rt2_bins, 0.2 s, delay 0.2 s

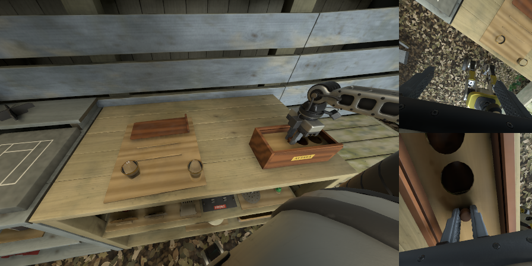R 272 -554 89, 1 0 -100, -94 34 0, 19. L 361 258 506, 0 0 -100, 0 -100 0, 110. Base. Head -28 44. Camera 112 -39 496, 63 -34 -70, -47 -88 0

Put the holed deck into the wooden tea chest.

0 128 128 126 128 128 128 234 128 128 128 128 128 128 0 128 128 128 128 128
